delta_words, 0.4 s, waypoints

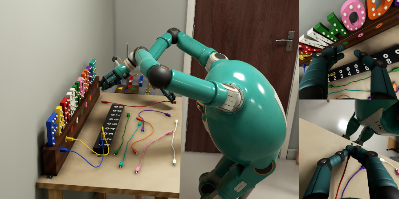R 143 837 2005, 61 78 -15, 26 -37 -89, 0, tips 0 -9 145, 12 0 143, -12 13 148. L -190 689 1788, -72 69 0, 40 42 82, 22, tips 0 20 145, 12 -19 147, -12 -20 147. Base. Camera 1744, 1 39 92, 100 -3 0

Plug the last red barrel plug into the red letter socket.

R left 12 up 6 away 7 tipnear 8 ccw 8 tipleft 13t500511495i500498499m500481492 L left 3 down 34 away 90 tipaway 2 cw 1 open 1t500500500i500500500m500499500 B500500500
